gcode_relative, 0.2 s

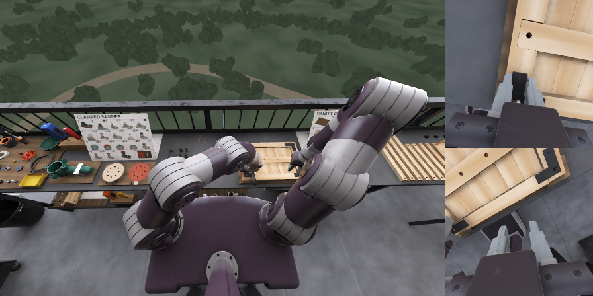R 301 -367 195, 1 -1 -100, -34 -94 0, 34. L 365 -153 62, 25 1 -97, -1 -100 -1, 23. Base. Camera 11 -5 870, 53 -1 -85, -3 -100 0

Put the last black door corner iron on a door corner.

T2 G91 G1 X-1.0 Y0.6 Z-6.1 A-0.4 B0.1 C-0.5 S0.0
